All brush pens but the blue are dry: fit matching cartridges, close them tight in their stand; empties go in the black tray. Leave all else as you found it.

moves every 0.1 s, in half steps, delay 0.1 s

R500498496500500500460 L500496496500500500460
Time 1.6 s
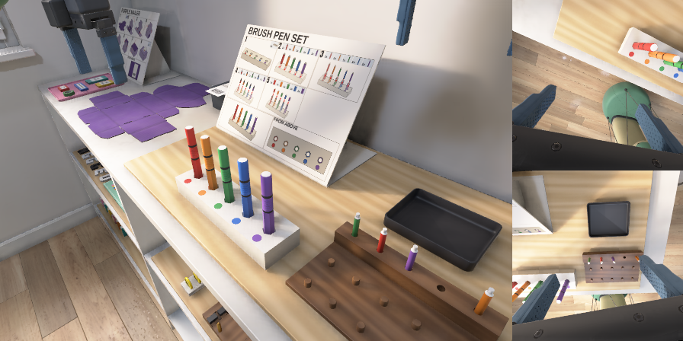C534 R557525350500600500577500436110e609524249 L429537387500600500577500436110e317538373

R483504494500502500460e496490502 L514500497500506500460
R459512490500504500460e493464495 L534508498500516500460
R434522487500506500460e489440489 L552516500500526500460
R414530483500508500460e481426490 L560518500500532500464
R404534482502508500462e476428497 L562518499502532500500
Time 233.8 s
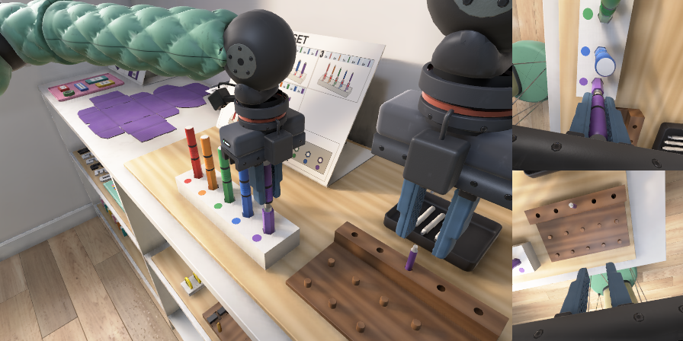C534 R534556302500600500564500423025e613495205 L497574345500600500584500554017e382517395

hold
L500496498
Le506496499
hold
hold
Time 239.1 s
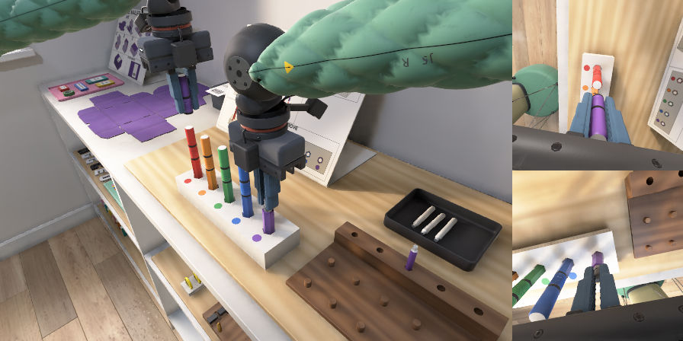C534 R498579346500600500564500423007e589497263 L463555387500600500584500554017e340525384

hold
hold
R500472498
R500446498e493482495
R500430496e491474491
R500424496e493476491
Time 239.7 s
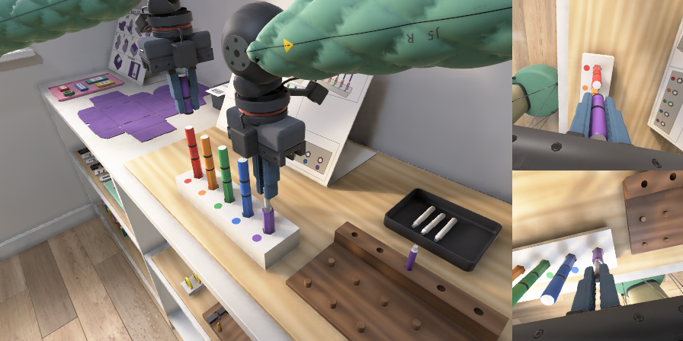C534 R497568346500600500564500423007e588492260 L463555387500600500584500554017e340525384

R502410498e493474489
R508402497e490470485
R532408499504500496500e499472474
R560430498507500491500e512482465
R586470497509500489500e528498457
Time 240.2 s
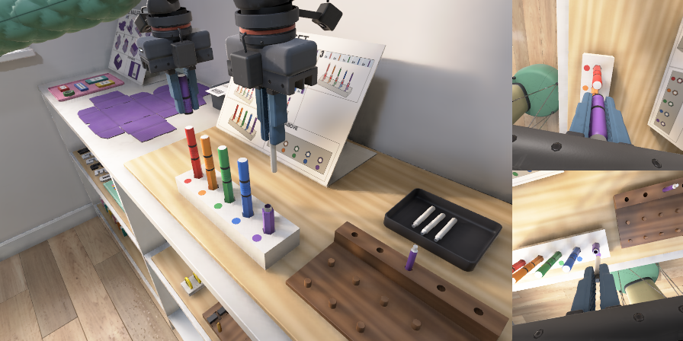C534 R507546346504600504564500423007e589483251 L463555387500600500584500554017e340525384

R604506497511500487500e538514456
R608532497511500487500e540526460
R602542497511500487500e538528462
R600548497511500487500e536532464
R600546497513500487500e534532464
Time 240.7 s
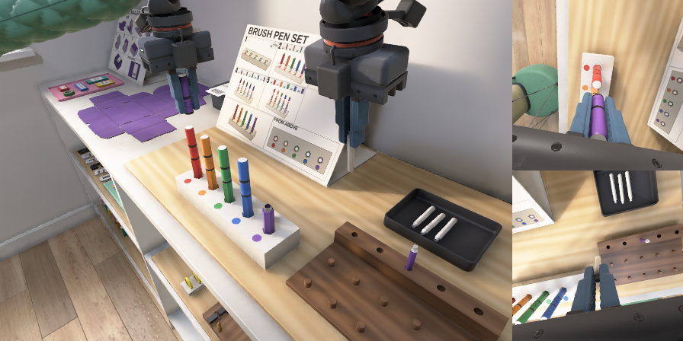C534 R533556346515598512564500423007e600488237 L463555387500600500584500554017e340526384

R600546497512500485500
R602546497512500485500
R600546497511500487500
R598546498511500487500e529536469
R598546498511500487500e527534469
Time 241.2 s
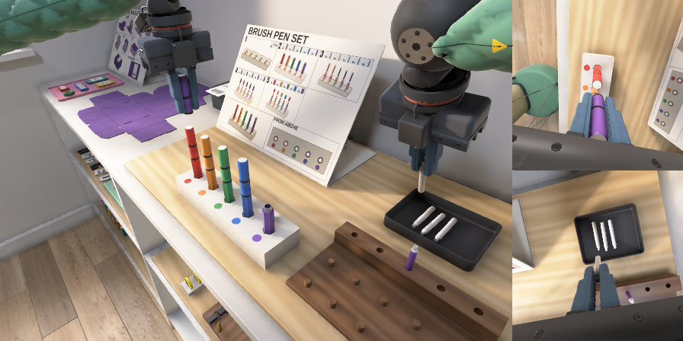C534 R564571346528593524564500423007e609497225 L463555387500600500584500554017e340526384

R594544496511500487500e525536471
R578536496509500489500e520532478
R556524496507500491500
R528510497
hold
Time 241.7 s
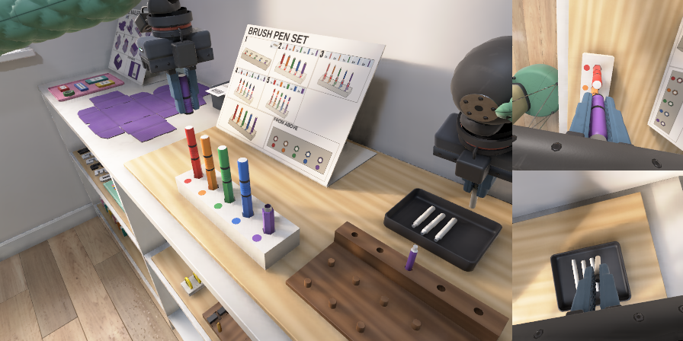C534 R580578346535589529564500423007e614503218 L463555387500600500584500554017e340526384

R498496498502500500500
R498496498
hold
R502502498
R502522498
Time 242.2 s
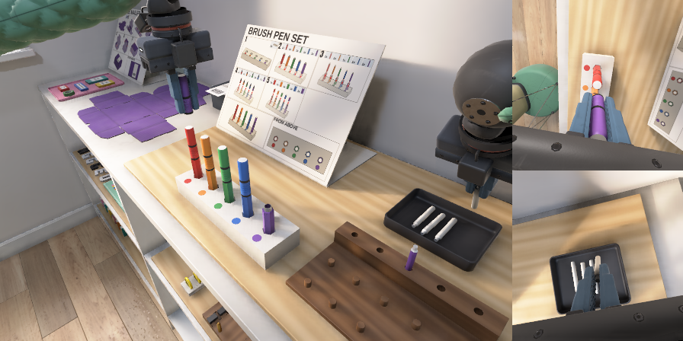C534 R580578346535589529564500423007e614503218 L463555387500600500584500554017e340526384

R500542498
R500548498
R500540498500500500517
R500522496
R500506496
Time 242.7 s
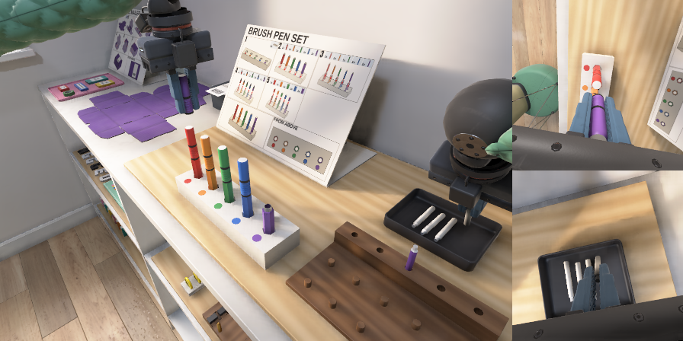C534 R580589346535589529564500423007e615508220 L463555387500600500584500554017e340526384

hold
hold
hold
hold
hold
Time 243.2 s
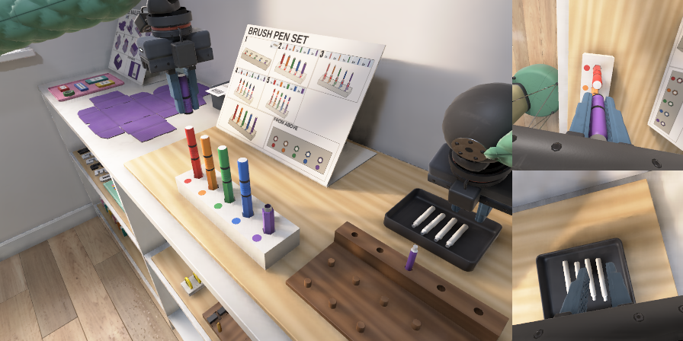C534 R580589346535589529564500423024e615508220 L463555387500600500584500554017e340526384

hold
R493476491496500504500e495490507
R482454484491500511500
R463440474486500520500
R448442461480500524500
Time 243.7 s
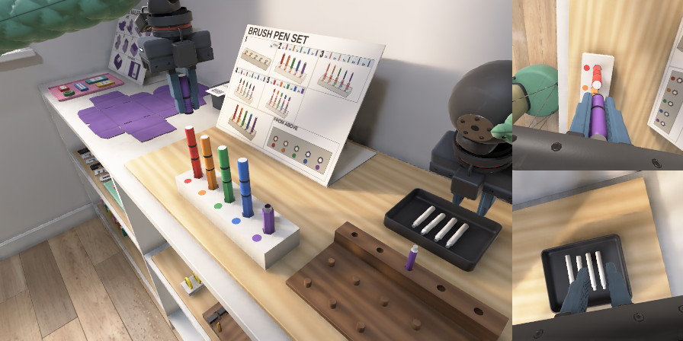C534 R574580342525594522564501423024e614505218 L463555387500600500584500554017e340526384

R430460451478500524500
R417482442478500524500e497496508
R413496439480500524500e497500510
R415500441482500522500e499508512
R432502451484500518500e501512514
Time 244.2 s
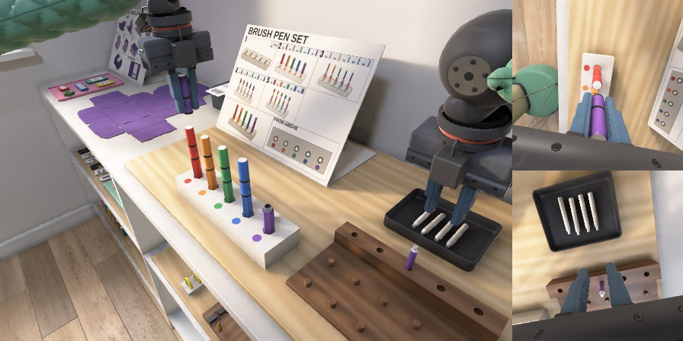C534 R552577327505600504564500423024e614503217 L463555387500600500584500554017e340526384

R454500465489500513500e501510512
R474500481493500509500
hold
R500498496
hold
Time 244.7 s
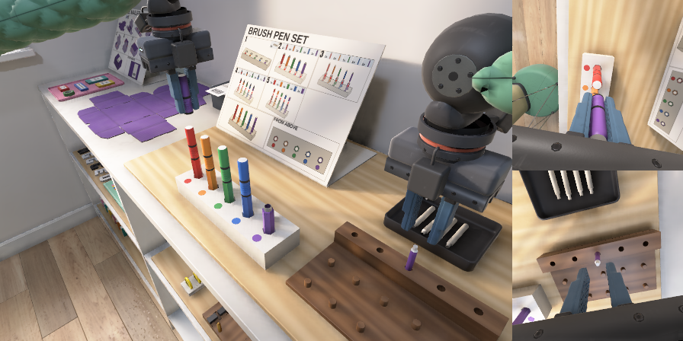C534 R548577324500600500564500423024e614503218 L463555387500600500584500554017e340526384

hold
hold
R500520498
R498542498
R498548498
R500542498
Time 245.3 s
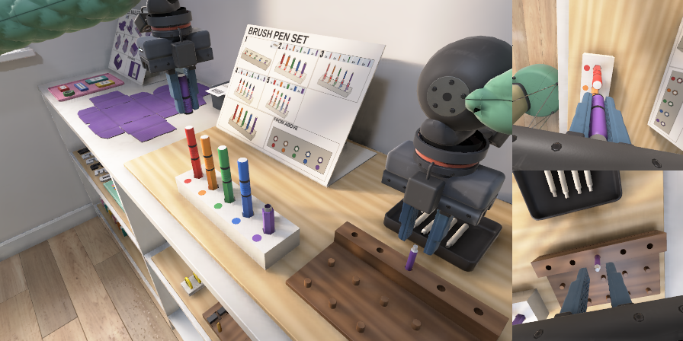C534 R547586324500600500564500423024e615507220 L463555387500600500584500554017e340526384

R500524496
hold
hold
R500498498502500500476
hold
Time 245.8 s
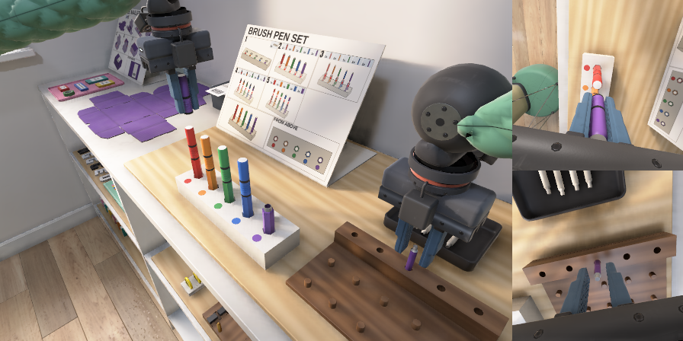C534 R547588324500600500564500423021e615509220 L463555387500600500584500554017e340526384

R502498498500500500500
Re497498508
hold
hold
hold
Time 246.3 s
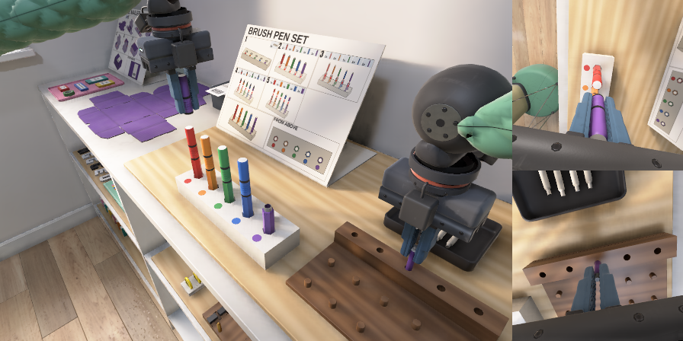C534 R547588324500600500564500423008e615508220 L463555387500600500584500554017e340526384

R500472498
R500448498
R500428498
R496418498e488468499
R484406504e481458508
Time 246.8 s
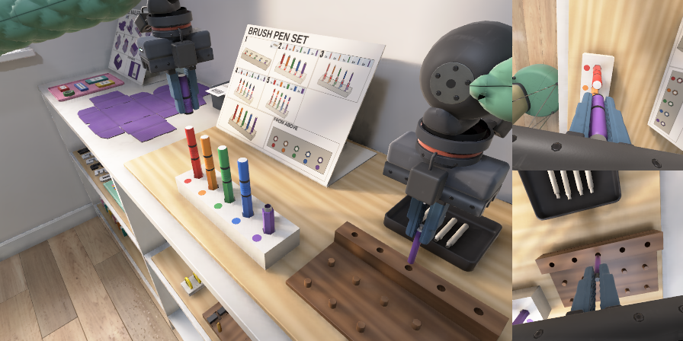C534 R547571325500600500564500423008e613502218 L463555387500600500584500554017e340526384

R471400509e476458519
R456400517e469456533
R444410522e466456544
R429426528e460458561
R417446533e455466571
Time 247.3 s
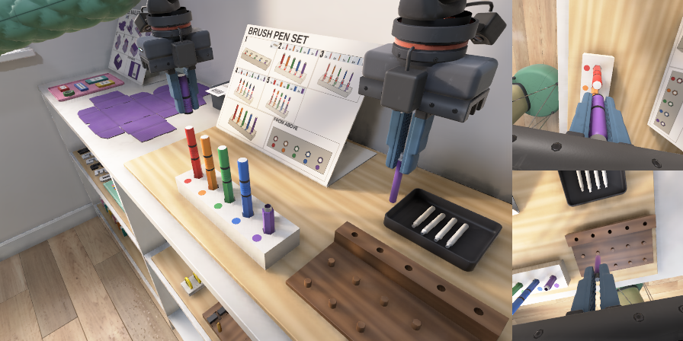C534 R534549330500600500564500423008e605488225 L463555387500600500584500554017e340525384

R407470538e451474584
R402488541e449480588
R398496541e445484590
R402502539e445490588
R419522533e454504579
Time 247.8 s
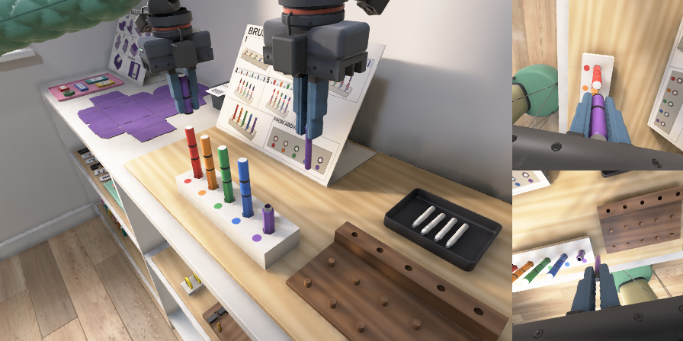C534 R507546342500600500564499423008e590480247 L463555387500600500584500554017e340525384

R434544525e465516570
R465560512e485528550
R490562501e501532532
R502554496e507532523
R500540496e504526520
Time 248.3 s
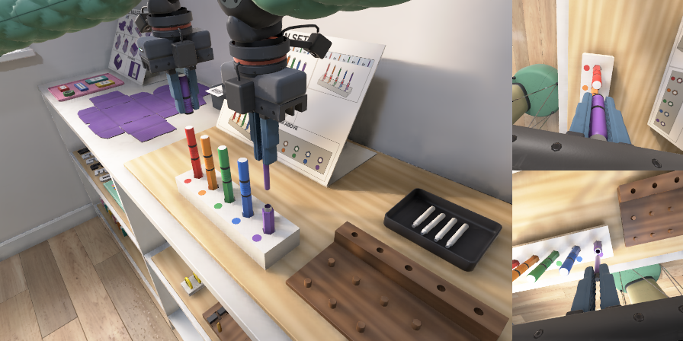C534 R498562346500600500564500423008e586485257 L464555387500600500584500554017e340525384

R500518498
hold
R500498496
hold
hold
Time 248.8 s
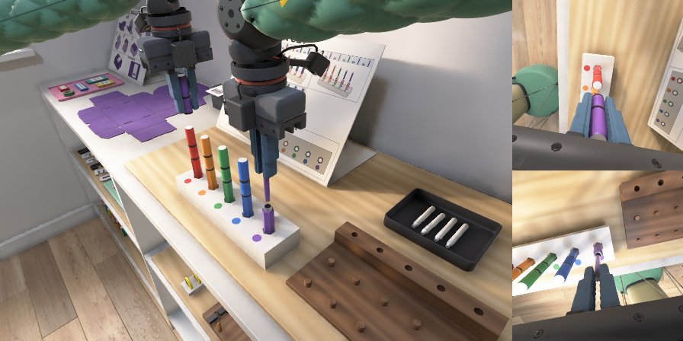C534 R498564346500600500564500423008e586486258 L463555387500600500584500554017e340525384

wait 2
R500504496
R498510496
R500514496
R500514498
R500518498
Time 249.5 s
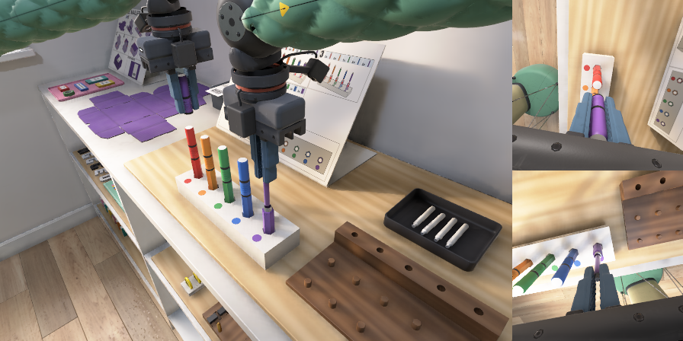C534 R497567346500600500564500423008e587488259 L463555387500600500584500554017e340525384

R500524496
R500534496
R500542498e500524520
R502538498e500520518
R502524498
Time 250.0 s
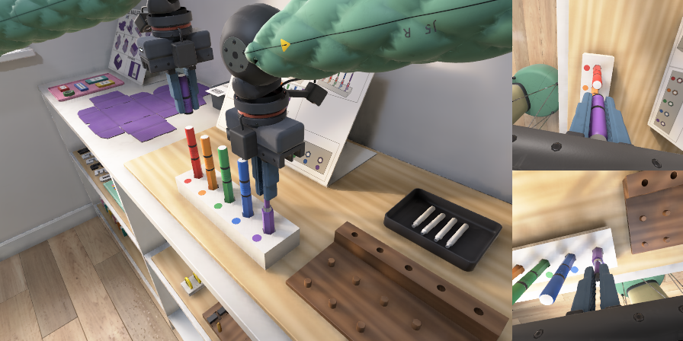C534 R498578346500600500564500423008e587492262 L463555387500600500584500554017e340525384

R500510496
hold
hold
hold
R500498498500500500517
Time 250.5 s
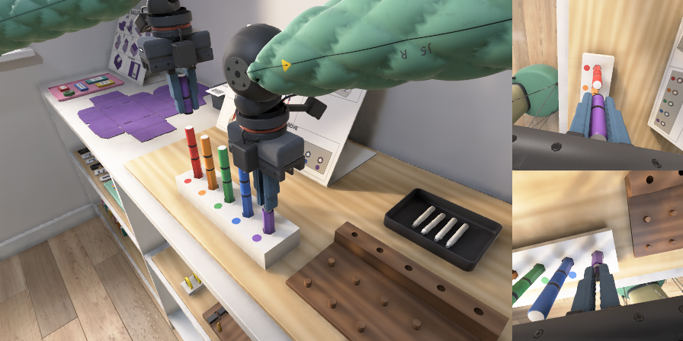C534 R497579346500600500564500423008e587492262 L463555387500600500584500554017e340525384

hold
hold
hold
R502492498
R502472498
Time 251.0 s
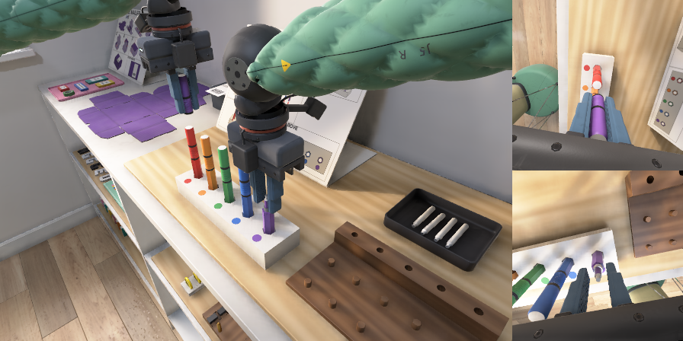C534 R497579346500600500564500423025e587492262 L463555387500600500584500554017e340525384

R500448496
R500422496e493476489
R503408494e492470483
R516414478e505476469
R534432456e523484451 L503496494
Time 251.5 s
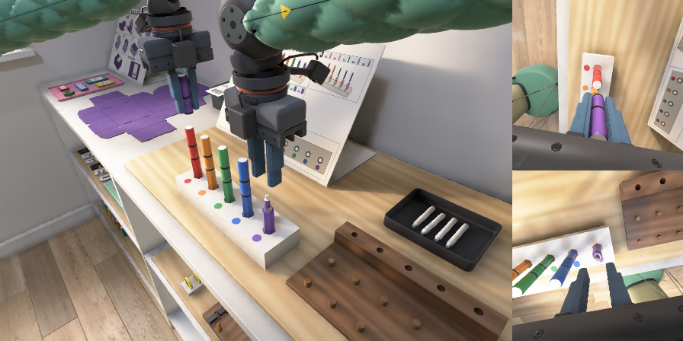C534 R499560344500600500564500423025e587484255 L463555387500600500584500554017e340525384

R554462436e539498435 L518498478
R562488425e549512428 L532498458
R564500423e551518426 L546500443
R562500423e546518425 L557500430
R562500421e546522421 L560500423
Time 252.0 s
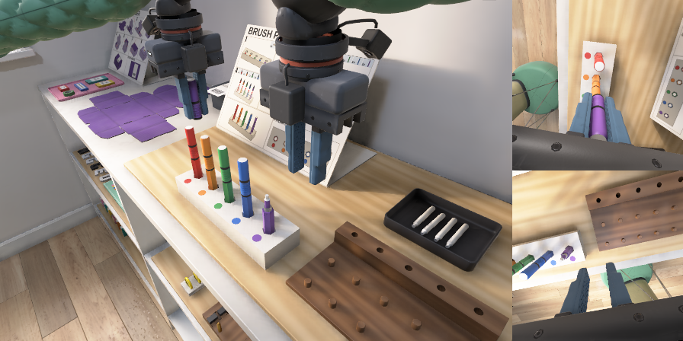C534 R514555327500600501564501423025e600485232 L472555377500600500584500554017e350521388

R562500421e544526417 L562500421
R562500423e539526415 L562500421
R560502425e535528416 L564502421
R550500438e527526433 L562506423
R534500456e519522454 L557512428
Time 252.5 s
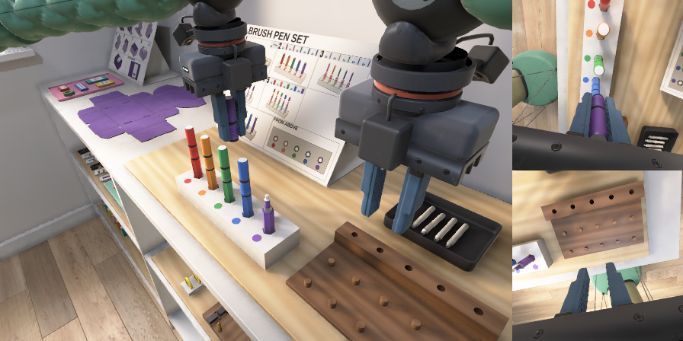C534 R531556306500600500564501423025e610491207 L489557356500600500584500554017e371513392

R516498478 L542520445
L528522463
L512512483
hold
hold
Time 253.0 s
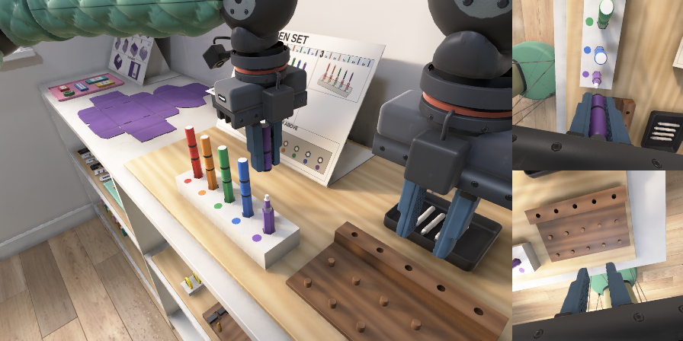C534 R534556303500600500564500423025e611492204 L498561346500600500584500554017e382512393

hold
hold
L500498498
L498498498
R500498498
L498498498
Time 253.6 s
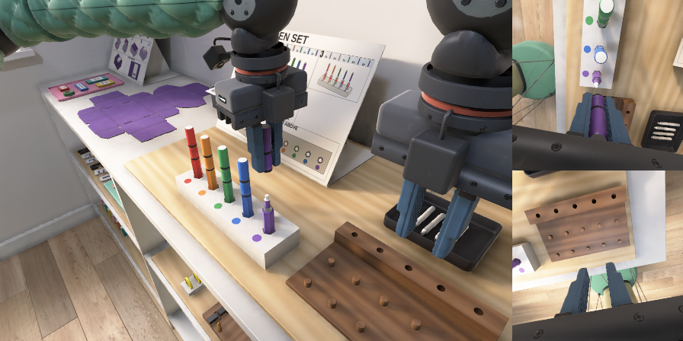C534 R534556303500600500564500423025e611492204 L498561346500600500584500554017e381512393

hold
hold
hold
L500520496
L500544496e507520507
L500552496e509522507
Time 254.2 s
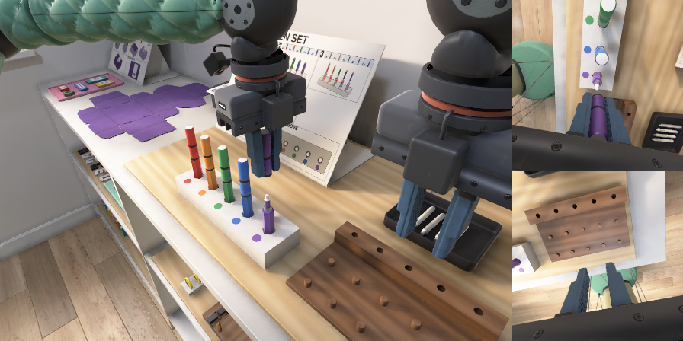C534 R534556303500600500564500423025e611492204 L498566346500600500584500554017e381514394

L500552496e509526509
L500546498e507528509
L500536498e509522507
L500520498
hold
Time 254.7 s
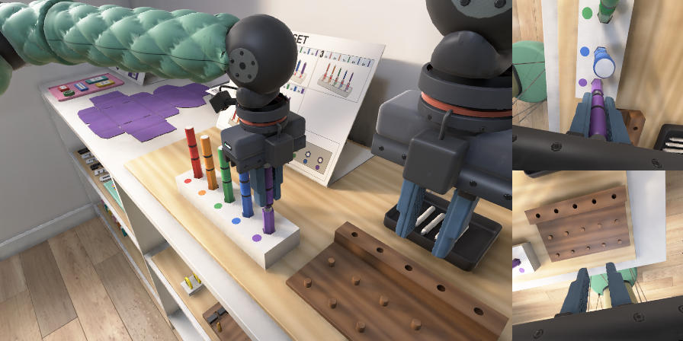C534 R534556303500600500564500423025e611492204 L498578346500600500584500554017e382518395

hold
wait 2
L498500496
L498502496
L500506498
L500508498
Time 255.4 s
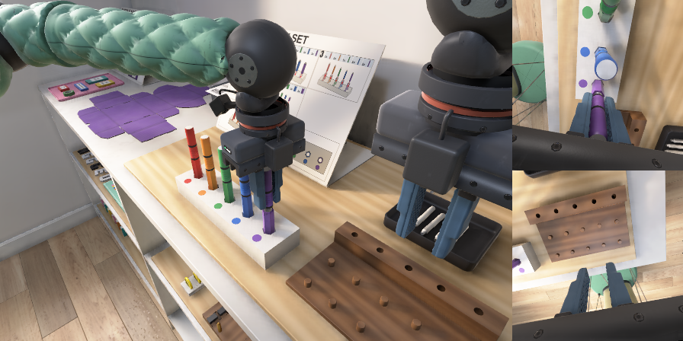C534 R534556303500600500564500423025e611492204 L498579345500600500584500554017e382519395

hold
hold
hold
L500498498500546500500
L500500498500594500500e509522505
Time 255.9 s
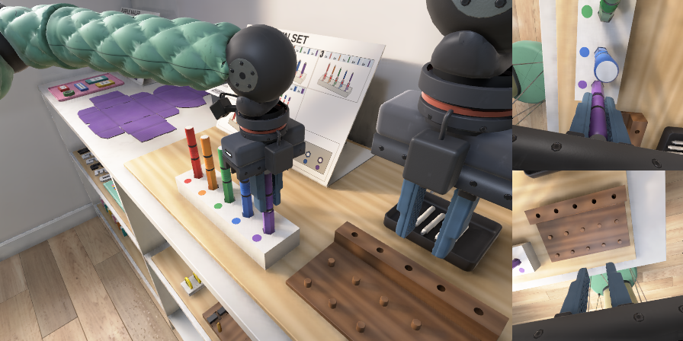C534 R534556303500600500564500423025e611492204 L498580345500600500586500550017e382520395

L500500498500610500500
L500498498500610500500
L500500498500608500500e509522505
L500500498500610500500
L500498498500608500500
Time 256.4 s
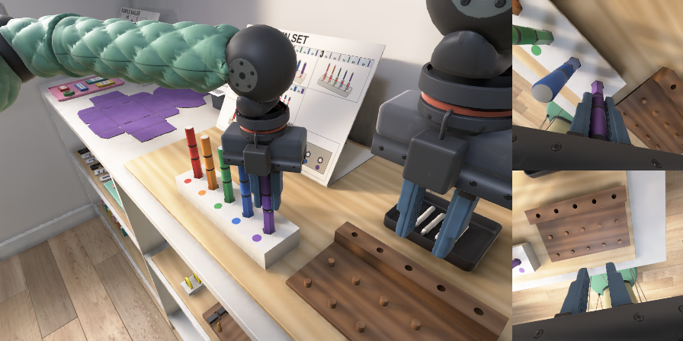C534 R534556303500600500564500423025e611492204 L498580345500600500587500451017e383526397

L500500498500610500500e509522505
L500500498502610500500
L500500496502612500500
L500500498500610500500e508520503
L500500498500608500500
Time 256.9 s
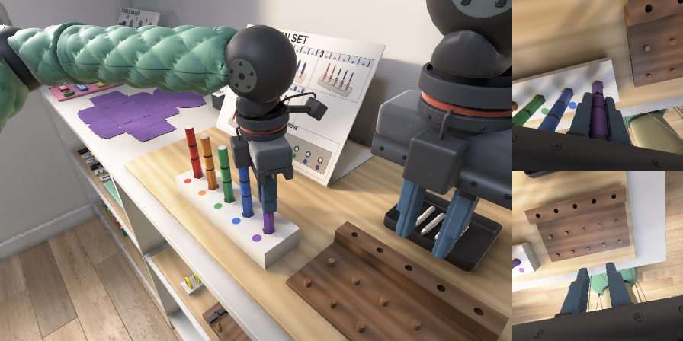C534 R534556303500600500564500423025e611492204 L498580345500600500491500400017e383530398

L500500498500610500500
L500500498502610500500e510518503
L500500498500610500500
L500500498500608500500
L500498498502608500500e508520503
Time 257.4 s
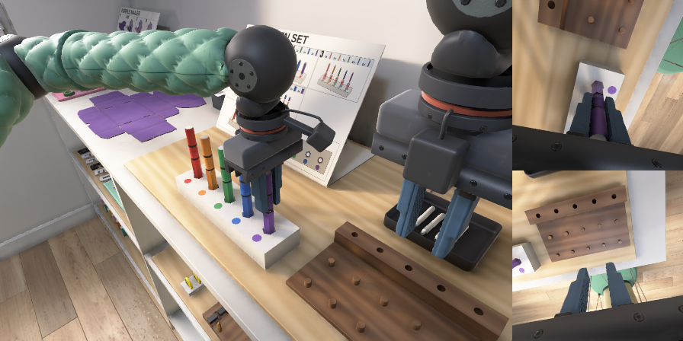C534 R534556302500600500564500423025e611492204 L498580345500600500414500449017e384535398

L500500498502608500500
L500500498500610500500e504518504
L500500498500608500500
L500500498500608500500
L500500498500610500500e504520504
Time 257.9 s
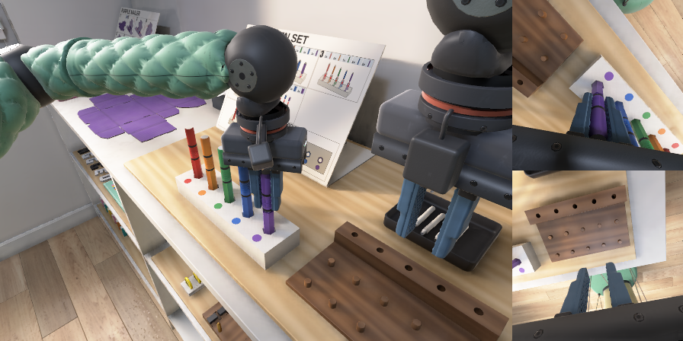C534 R534556303500600500564500423025e611492204 L498580345500600500418500557017e385540399

L500500498500610500500
L500500498500610500500
L500498498500608500500e508516501
L500500498500600500515
L500500498500562498509
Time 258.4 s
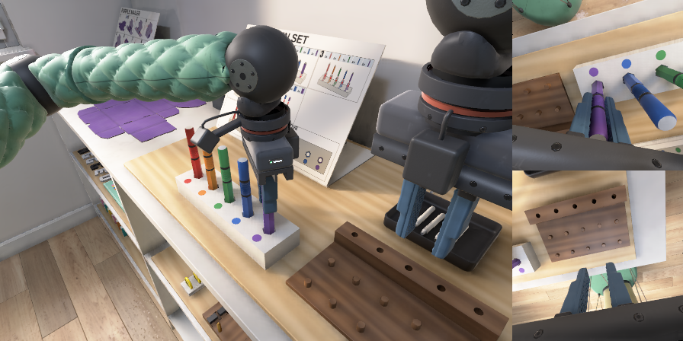C534 R534556303500600500564500423025e611492204 L498580345499600500507500600017e386543399

hold
hold
L498496498502492500500
L498496498502454500500
L500496498500412500500e502492500
